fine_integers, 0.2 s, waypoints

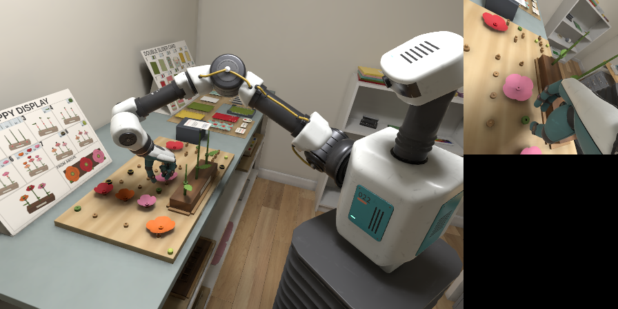R 393 -516 86, -1 0 -100, -98 -21 1, 25, tips 15 27 125, 24 67 125, 6 67 125, -10 40 66, -21 39 60. Base. Camera 653 218 618, -51 -71 -49, -84 53 11
39251,-51555,8621,24407,-19740,-77,2548,1474,2658,12456,2411,6682,12510,638,6729,12498,-1012,4022,6596,-2114,3889,5957,0,0,0

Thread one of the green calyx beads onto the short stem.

39662,-51645,6502,24412,-19750,-44,2510,1488,2653,12454,2408,6687,12508,635,6734,12495,-1022,4024,6573,-2080,3883,5956,9,5,-1
